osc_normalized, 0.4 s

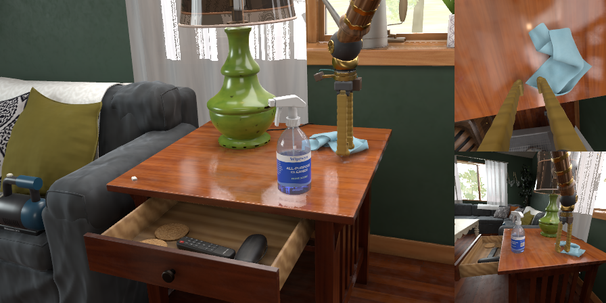R 836 573 669, 3 -1 -100, 100 -4 3, 41. Camera -645 274 1188, 85 41 -33, 41 -91 -7

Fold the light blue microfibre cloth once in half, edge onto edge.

[0.003, 0.000, -0.096, 0.000, 0.000, 0.000, 0.41]
